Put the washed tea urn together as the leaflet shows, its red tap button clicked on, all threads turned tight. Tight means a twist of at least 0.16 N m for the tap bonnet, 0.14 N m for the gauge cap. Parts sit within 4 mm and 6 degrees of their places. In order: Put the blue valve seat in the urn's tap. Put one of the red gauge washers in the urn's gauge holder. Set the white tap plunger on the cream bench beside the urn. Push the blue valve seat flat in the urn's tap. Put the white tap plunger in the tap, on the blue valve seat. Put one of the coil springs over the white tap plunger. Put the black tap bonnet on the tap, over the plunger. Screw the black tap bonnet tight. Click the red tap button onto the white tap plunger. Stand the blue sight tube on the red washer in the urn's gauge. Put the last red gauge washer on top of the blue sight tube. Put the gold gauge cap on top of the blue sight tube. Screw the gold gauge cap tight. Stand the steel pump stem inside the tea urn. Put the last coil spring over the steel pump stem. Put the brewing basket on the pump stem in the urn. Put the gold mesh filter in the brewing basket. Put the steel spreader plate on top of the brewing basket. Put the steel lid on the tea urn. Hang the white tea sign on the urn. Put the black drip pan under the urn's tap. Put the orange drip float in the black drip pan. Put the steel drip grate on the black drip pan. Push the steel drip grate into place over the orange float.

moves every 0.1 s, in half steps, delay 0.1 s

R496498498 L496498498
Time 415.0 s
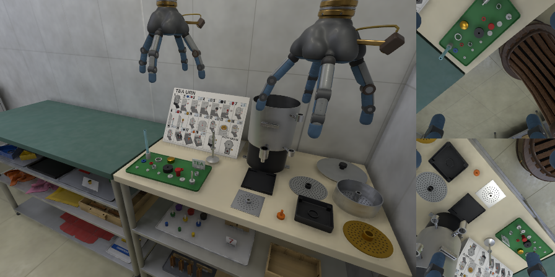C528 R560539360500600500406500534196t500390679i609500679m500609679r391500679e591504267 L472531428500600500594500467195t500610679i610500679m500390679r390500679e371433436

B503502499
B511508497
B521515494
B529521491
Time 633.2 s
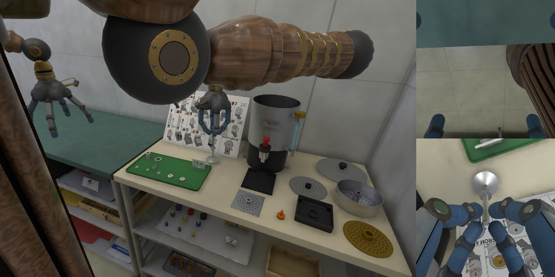C528 R510598453500600500489500599015t500483679i517500679m500517679r482500679e582512377 L349590451500600501594500533195t500610679i610500679m500390679r390500679e272476395

Rt500505500i494500500m500494500r505500500
Rt500505500i494500499m500494499r505500500
Rt500500499i499500499m500499499r505500500
Rt500503498i495500497m500494497r503500498
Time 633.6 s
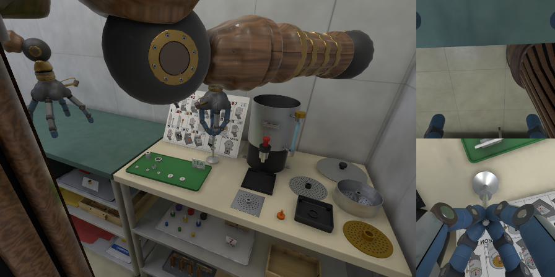C528 R510598453500600500489500599007t500487680i513500680m500513680r486500680e582512377 L349590451500600501594500533195t500610679i610500679m500390679r390500679e272476395

Rt500510494i485500491m500484491r513500492
Rt500515492i478500487m500478487r519500487
hold
Rt500513493m501480488
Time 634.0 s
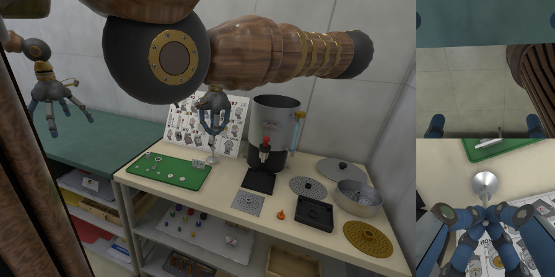C528 R510598453500600500489500599004t500488679i512500679m500512679r488500678e582512377 L349590451500600501594500533195t500610679i610500679m500390679r390500679e272476395

Ri481500489
hold
hold
R502474496
R506446496
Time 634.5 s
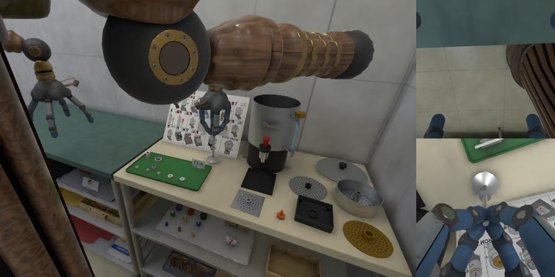C528 R510596453500600500488500599004t500488679i512500679m500512679r488500678e582511377 L349590451500600501594500533195t500610679i610500679m500390679r390500679e272476395

R517420496501500503500
R528406497502500505500t500514492i479500487m501479487r519500488e516456472
R539402495503500508500t500515491i477500485m501476485r521500486e521456461
R544402495502500510500t500517489i475500483m501474483r524500484e520460459
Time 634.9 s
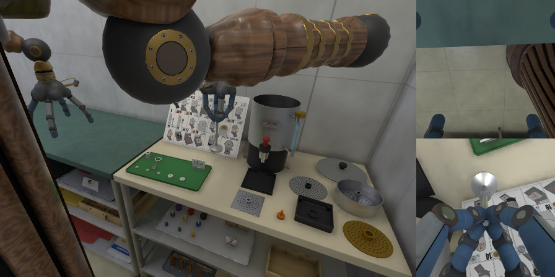C528 R516576452496600502489498599004t500488679i512500679m500512679r488500678e586502370 L349590451500600501594500533195t500610679i610500679m500390679r390500679e272476395

R545404496502500510500t500518489i473499482m501473482r525500483e517462460
R547404496503500508500
R547404496503500508500
R545406496503500508500
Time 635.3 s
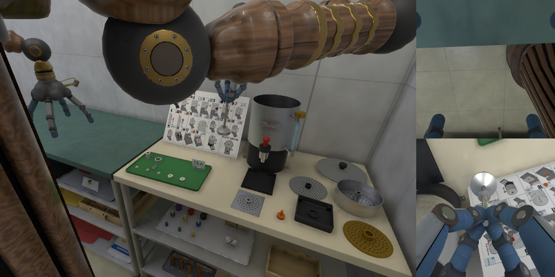C528 R526555452489599505489494599004t500489679i511500679m500512679r488500678e589494361 L349590451500600501594500533195t500610679i610500679m500390679r390500679e272476395

R547406496503500508500e506466470
R548406495503500508500e506466472
R551406493502500505500e503468477
R557410494503500503500e501464478
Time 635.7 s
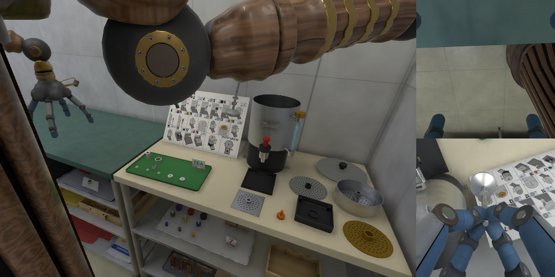C528 R536534451484598507489491599004t500489679i511500679m500512679r488500678e591487354 L349590451500600501594500533195t500610679i610500679m500390679r390500679e272476395

R563418495502500501500
R572426494502500494500
R583444494501500487500
R592464494500502480500e495464487
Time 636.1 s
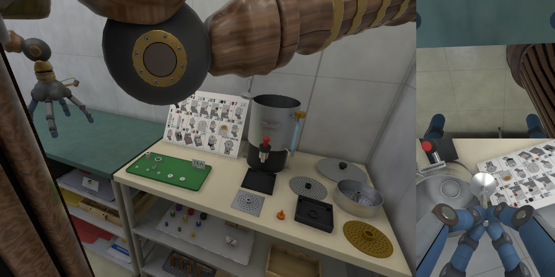C528 R552518451487599509488490599004t500489679i511500679m500512679r488500678e591480349 L349590451500600501594500533195t500610679i610500679m500390679r390500679e272476395

R590484493499502478500e495468487
R581500494499502478500e497478488
R555526493498502484500
R530550496500500489500
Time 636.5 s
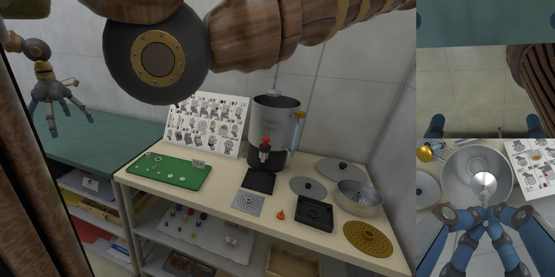C528 R570518450501600508489493599004t500489679i511500679m500512679r488500678e591476346 L349590451500600501594500533195t500610679i610500679m500390679r390500679e272476395

R512578497
R503594497e513546495
R499600497e512550497
R499600497e512554498
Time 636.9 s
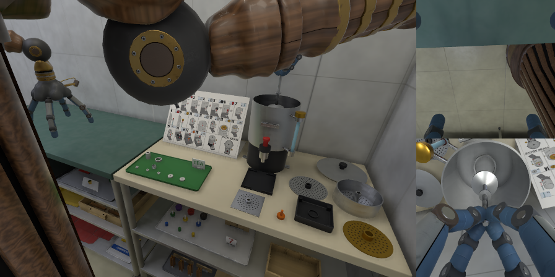C528 R571538450503600508488493599004t500489679i511500679m500512679r488500678e593486344 L349590451500600501594500533195t500610679i610500679m500390679r390500679e272476395

R499600497e510554498
R500594496e508550497
R500574496
R499552497
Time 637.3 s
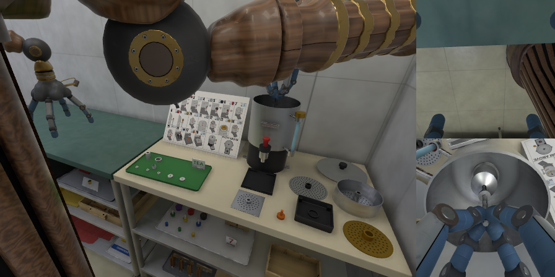C528 R571559450503600508488493599004t500489679i511500679m500512679r488500678e595496343 L349590451500600501594500533195t500610679i610500679m500390679r390500679e272476395

R499526497
hold
hold
hold
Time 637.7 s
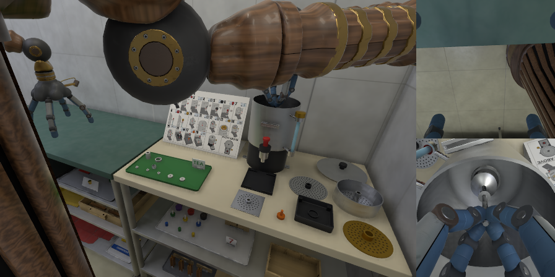C528 R571562450503600508488493599004t500489679i511500679m500512679r488500678e596499343 L349590451500600501594500533195t500610679i610500679m500390679r390500679e272476395

hold
hold
Ri474499483m502473482
hold
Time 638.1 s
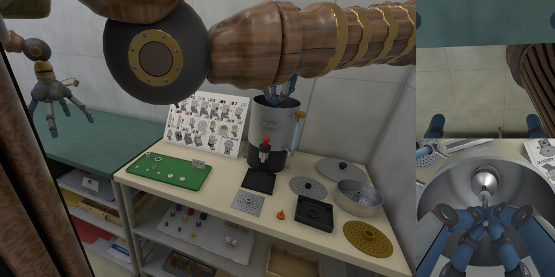C528 R571562450503600508488493599004t500489679i511500679m500512679r488500678e596499343 L349590451500600501594500533195t500610679i610500679m500390679r390500679e272476395

R501498498
hold
hold
R499500497501500503500
R499504497502500505500
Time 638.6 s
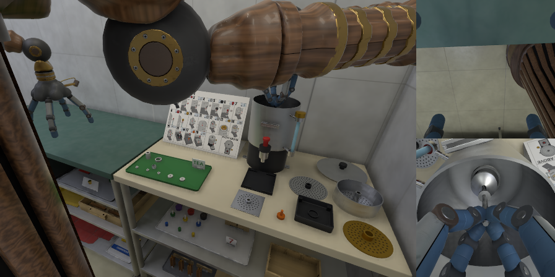C528 R571562450503600508488492599004t500489679i511500679m500512679r488500678e596499343 L349590451500600501594500533195t500610679i610500679m500390679r390500679e272476395

R499508497
R501510498
R501508498
R502508501497500501500
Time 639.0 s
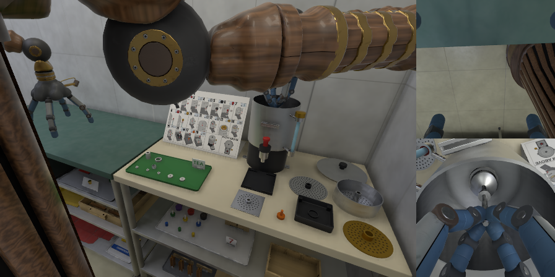C528 R571564450501600509488492599004t500489679i511500679m500512679r488500678e596501343 L349590451500600501594500533195t500610679i610500679m500390679r390500679e272476395

R505508509492500503500
R508506517487500505500
R503502512
R501498503497500501500
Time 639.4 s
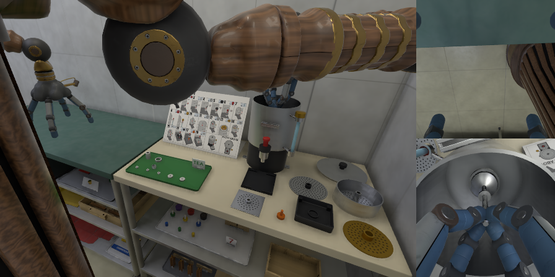C528 R572566453498600502488498599004t500489679i511500679m500512679r488500678e594502349 L349590451500600501594500533195t500610679i610500679m500390679r390500679e272476395

R500496496
hold
hold
hold
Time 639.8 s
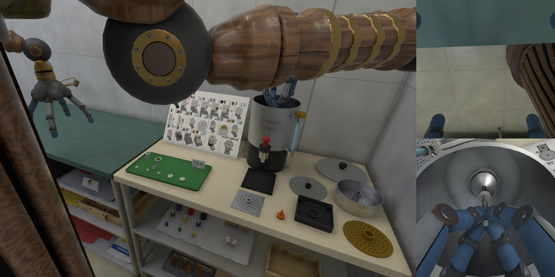C528 R572566452498600502488498599004t500489679i511500679m500512679r488500678e594502349 L349590451500600501594500533195t500610679i610500679m500390679r390500679e272476395

Rt500509495i486500492m501486492r513500492
Rt500501500i499500500m500499500r501500500
Rt500499500i501500500m500501500r499500500
Rt500499500i501500500m500501500r499500500
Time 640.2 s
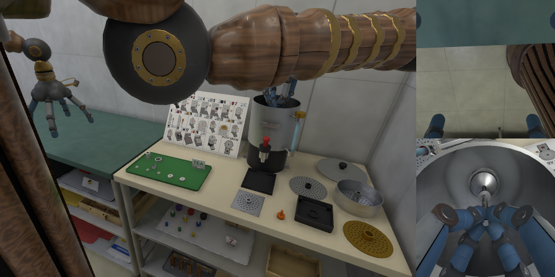C528 R572566453498600501488498599006t500487679i513500680m499513680r487500679e594502349 L349590451500600501594500533195t500610679i610500679m500390679r390500679e272476395

Rt500498499i502500499m500501499r498500499
Rt500498499i502500499m500502499r498500499
Rt500494499i507500499m500506499r494500499
Rt500495500i505500500r495500500
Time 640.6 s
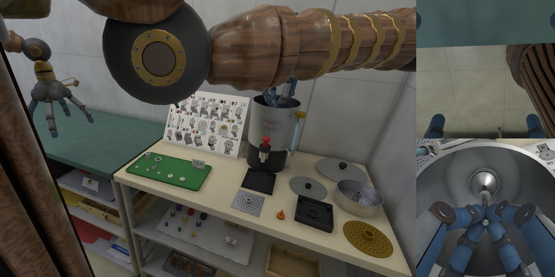C528 R572566453498600502488498599011t500485679i515500679m499515679r485500678e594502349 L349590451500600501594500533195t500610679i610500679m500390679r390500679e272476395

Rm500504500
Rr499500501
hold
hold
R501476498t500494500i506500500m501506500r495500500e497482507
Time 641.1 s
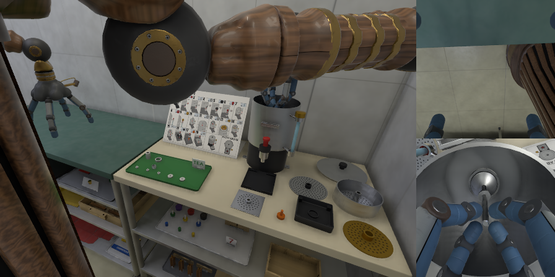C528 R572566453498600502488498599020t500480679i519500679m499519679r480500679e594502349 L349590451500600501594500533195t500610679i610500679m500390679r390500679e272476395

R500452496i507500500r494500500e497466503
R498438495
R489440495m500503500
R465456491
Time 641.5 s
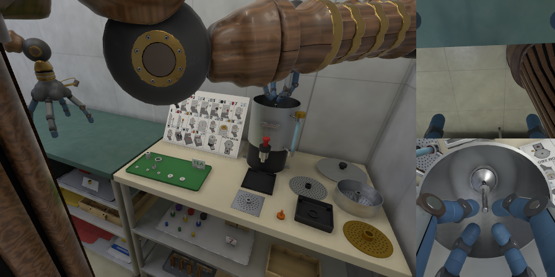C528 R571554452498600502489498599031t500475679i525500679m500525679r475500679e594495349 L349590451500600501594500533195t500610679i610500679m500390679r390500679e272476395

R438476488499502497500
R414494487500502496500e491484520
R398506484500502496500e491490527
R392516482e488496532
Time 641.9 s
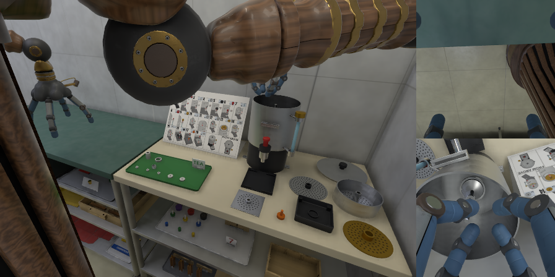C528 R554552450501600502490498599032t500475679i526500679m500526679r475500679e592491352 L349590451500600501594500533195t500610679i610500679m500390679r390500679e272476395

R394524483501502498500
R399534483
R402540484e486518544
R406550486499502502500e481520550
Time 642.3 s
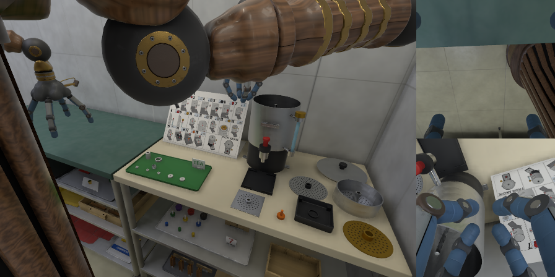C528 R531560447503600502491498600032t500475679i526500679m500526679r475500679e589493360 L349590451500600501594500533195t500610679i610500679m500390679r390500679e272476395

R409556485e481528550
R409558483e478530551
R411558484499502502500e474530554
R413562484498502504500e472538555
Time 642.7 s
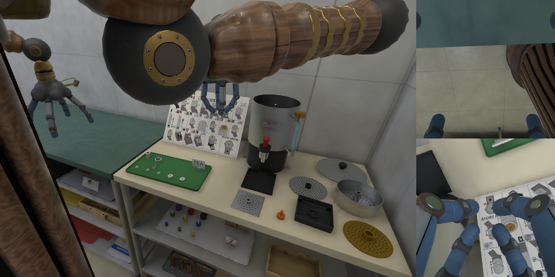C528 R510573444503600501493499600032t500475679i526500679m500526679r475500679e584498372 L349590451500600501594500533195t500610679i610500679m500390679r390500679e272476395

R412562486e470538555
R415562485501502503500
R413562484
R415560485499502502500
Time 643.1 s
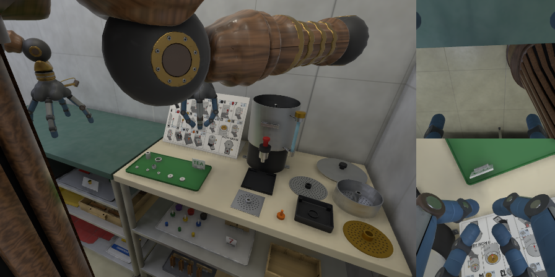C528 R490587441502600501494499600032t500475679i526500679m500526679r475500679e577507385 L349590451500600501594500533195t500610679i610500679m500390679r390500679e272476395

R415562485
R415562485e448544556
R412562486501502503500e444542554
R412562486e441548551
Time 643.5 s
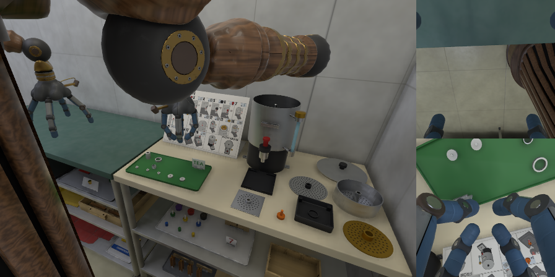C528 R471601439502600500496500600032t500475679i526500679m500526679r475500679e565517398 L349590451500600501594500533195t500610679i610500679m500390679r390500679e272476395

R415562485e438550547
R417560486501502503500e435548544
R419558485e435546540
R434546487
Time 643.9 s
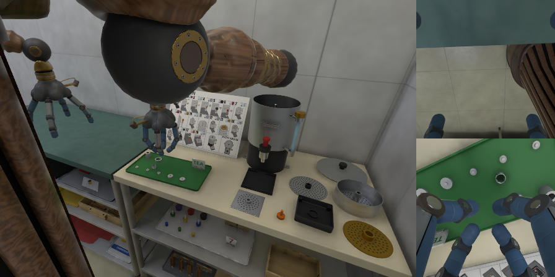C528 R452616436501600500497500600032t500475679i526500679m500526679r475500679e550527408 L349590451500600501594500533195t500610679i610500679m500390679r390500679e272476395

R454532491501500503500
R479516493
hold
hold
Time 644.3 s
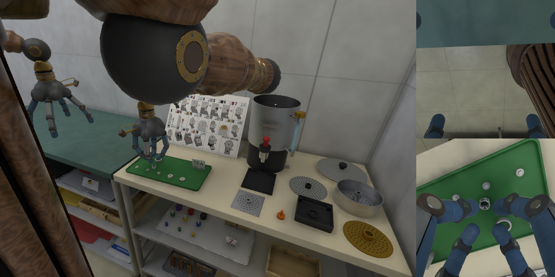C528 R445620435500600500497500600032t500475679i526500679m500526679r475500679e545531411 L349590451500600501594500533195t500610679i610500679m500390679r390500679e272476395

R501498498
R499504497
R501524498
R503544497
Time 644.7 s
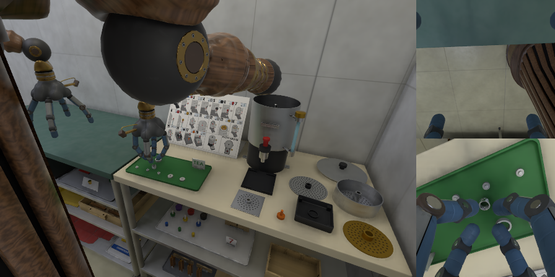C528 R445623435500600500497500600032t500475679i526500679m500526679r475500679e545533410 L349590451500600501594500533195t500610679i610500679m500390679r390500679e272476395

R503548497e495524496
R503544497e494518498
R502526496
hold
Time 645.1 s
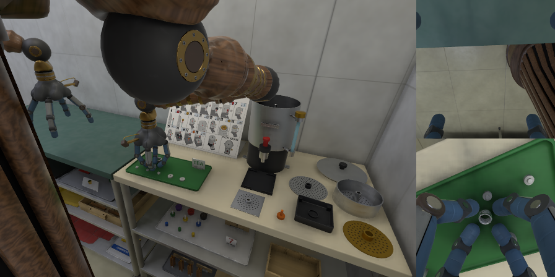C528 R446631435500600500497500600032t500475679i526500679m500526679r475500679e544537409 L349590451500600501594500533195t500610679i610500679m500390679r390500679e272476395

R501500498
hold
Rt500502500i497500500m500498500r502500500
Rt500505500i495500500m500495500r505500500
hold
Rt500505500i494500500m500495500r506500500
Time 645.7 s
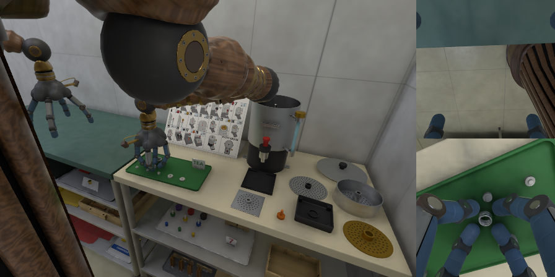C528 R445631435500600500497500600026t500478679i524500679m500523679r476500679e544537409 L349590451500600501594500533195t500610679i610500679m500390679r390500679e272476395

Rt500505500i494500500m500495500r506500500
Rt500505500i494500500m500495500r506500500
Rt500505500i494500499m500495500r507500499
Rt500500499m500499500r508500499
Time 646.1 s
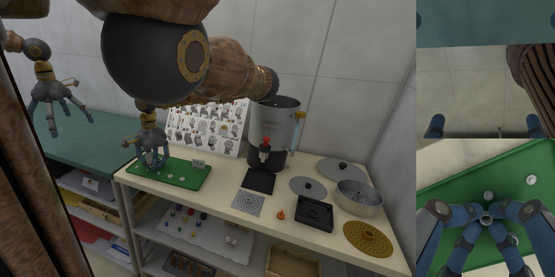C528 R446631435501600500497500600016t500483679i518500680m500519679r479500680e544537410 L349590451500600501594500533195t500610679i610500679m500390679r390500679e272476395

Rt500499499i499500499r508500498
Rt500503499i497500498m500496498r504500498
Rt500507498i492500496m500491496r507500496
Rt500509497i487500494m500487494r512500493
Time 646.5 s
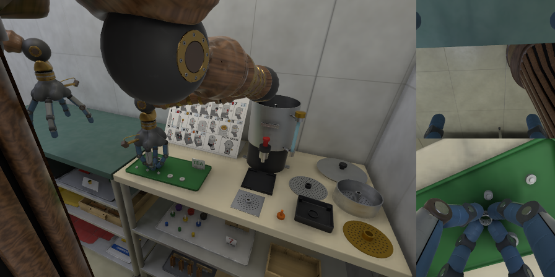C528 R446631435501600500497500600015t500483679i517500679m500518680r482500680e544537410 L349590451500600501594500533195t500610679i610500679m500390679r390500679e272476395

Rt500508496m500487494
hold
Rt500508496
hold
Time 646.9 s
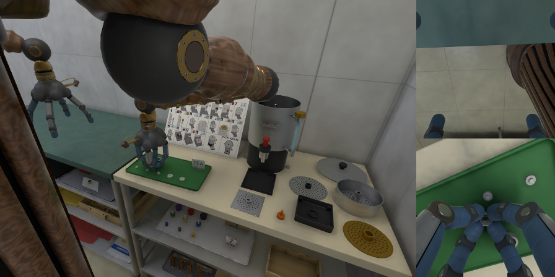C528 R446631435500600500497500600013t500484679i515500679m499517679r482500679e544537409 L349590451500600501594500533195t500610679i610500679m500390679r390500679e272476395

hold
R503476497
R509450499
R532432503e529458493
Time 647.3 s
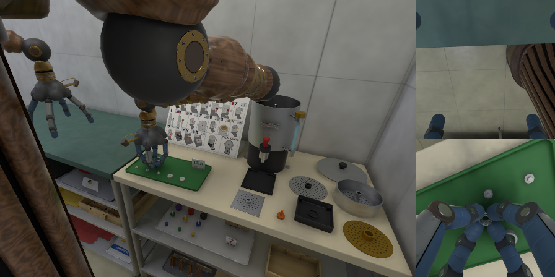C528 R446626436500600500497500600013t500484679i515501679m499517680r483500679e546535409 L349590451500600501594500533195t500610679i610500679m500390679r390500679e272476395

R555426504e547448481
R575426508e562448468
R585432510e566454459
R587436509e563454455
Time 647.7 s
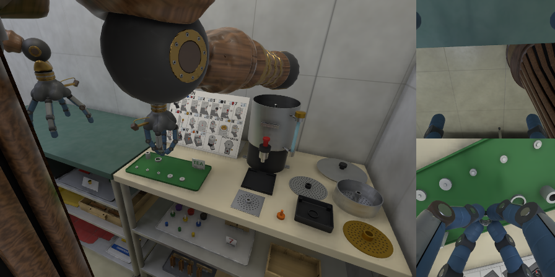C528 R461610437499600501497499600013t500484679i515501679m499517680r483500679e559524402 L349590451500600501594500533195t500610679i610500679m500390679r390500679e272476395

R587436509e557450455
R586436509t500509495m501488493r511501494
R585434510499500497500
R585434510
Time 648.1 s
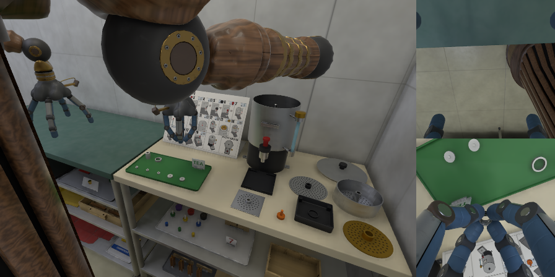C528 R481596440500600500497500600013t500485679i516501679m500517679r483500679e572513390 L349590451500600501594500533195t500610679i610500679m500390679r390500679e272476395

R586436509
R586436509e537456449
R585434510e531456453
R587434511e530460450
